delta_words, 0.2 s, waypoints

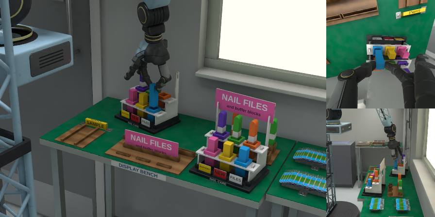R -17 654 1687, 2 98 22, -75 -13 65, 19, tips 0 -23 176, 30 103 173, 0 19 178, -30 99 175. Camera 1605, 1 41 91, 100 -2 0

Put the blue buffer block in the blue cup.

R down 15 tipaway 1 close 15t500508498i500505497m500490497r500500500
